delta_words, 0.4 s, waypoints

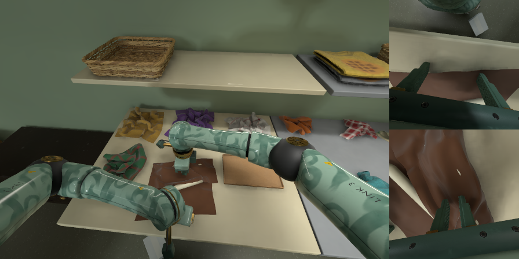R -39 553 312, 0 100 0, 8 0 100, 19. L -61 572 149, 3 99 16, -98 -1 20, 90. Base. Head 6 46. Camera 1407, 0 72 70, 100 0 0

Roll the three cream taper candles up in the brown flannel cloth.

R right 2 down 2 away 18 open 1 L left 1 down 4 near 1 ccw 1 tipright 1 open 1 B500500500
